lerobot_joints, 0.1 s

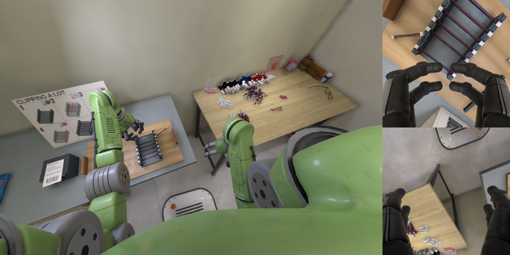R joints 5 -64 70 117 109 160 31, 283 -219 122, 10 -3 -99, 29 96 0, 126, tips 18 -79 144, 18 79 144, -18 79 144, -18 -78 144. L joints 4 -8 84 31 132 145 74, 508 186 102, -9 -17 -98, -68 73 -6, 11, tips 18 13 131, 18 -14 130, -18 -14 130, -18 13 131. Torso joints 688. Base. Camera 98 -17 720, 51 -14 -85, -25 -97 0
{"right_j1.pos": 4.8, "right_j2.pos": -64.3, "right_j3.pos": 70.2, "right_j4.pos": 116.9, "right_j5.pos": 108.7, "right_j6.pos": 159.6, "right_j7.pos": 31.3, "right_grip.pos": 100, "right_thumb_x.pos": 17.9, "right_thumb_y.pos": -78.9, "right_thumb_z.pos": 144.3, "right_index_x.pos": 18.4, "right_index_y.pos": 78.7, "right_index_z.pos": 143.9, "right_middle_x.pos": -18.4, "right_middle_y.pos": 78.7, "right_middle_z.pos": 143.9, "right_ring_x.pos": -18.4, "right_ring_y.pos": -78.4, "right_ring_z.pos": 144.4, "left_j1.pos": 4.0, "left_j2.pos": -8.4, "left_j3.pos": 83.7, "left_j4.pos": 30.6, "left_j5.pos": 132.1, "left_j6.pos": 145.4, "left_j7.pos": 74.0, "left_grip.pos": 9, "left_thumb_x.pos": 18.4, "left_thumb_y.pos": 13.3, "left_thumb_z.pos": 130.6, "left_index_x.pos": 18.4, "left_index_y.pos": -13.6, "left_index_z.pos": 130.5, "left_middle_x.pos": -18.4, "left_middle_y.pos": -13.6, "left_middle_z.pos": 130.5, "left_ring_x.pos": -18.4, "left_ring_y.pos": 13.2, "left_ring_z.pos": 130.8, "t1.pos": 687.7, "forward.pos": 0.0, "left.pos": 0.0, "turn_left.pos": 0.0}

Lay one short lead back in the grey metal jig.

{"right_j1.pos": 4.9, "right_j2.pos": -64.3, "right_j3.pos": 70.2, "right_j4.pos": 116.9, "right_j5.pos": 108.8, "right_j6.pos": 159.6, "right_j7.pos": 31.3, "right_grip.pos": 100, "right_thumb_x.pos": 17.9, "right_thumb_y.pos": -78.8, "right_thumb_z.pos": 144.3, "right_index_x.pos": 18.4, "right_index_y.pos": 78.9, "right_index_z.pos": 143.9, "right_middle_x.pos": -18.4, "right_middle_y.pos": 79.2, "right_middle_z.pos": 144.2, "right_ring_x.pos": -18.4, "right_ring_y.pos": -78.9, "right_ring_z.pos": 143.9, "left_j1.pos": 0.5, "left_j2.pos": -7.2, "left_j3.pos": 84.7, "left_j4.pos": 27.6, "left_j5.pos": 129.9, "left_j6.pos": 144.9, "left_j7.pos": 68.0, "left_grip.pos": 9, "left_thumb_x.pos": 18.4, "left_thumb_y.pos": 12.8, "left_thumb_z.pos": 130.7, "left_index_x.pos": 18.4, "left_index_y.pos": -14.1, "left_index_z.pos": 130.5, "left_middle_x.pos": -18.4, "left_middle_y.pos": -14.1, "left_middle_z.pos": 130.4, "left_ring_x.pos": -18.4, "left_ring_y.pos": 12.5, "left_ring_z.pos": 130.8, "t1.pos": 687.7, "forward.pos": 0.1, "left.pos": -0.2, "turn_left.pos": 0.0}
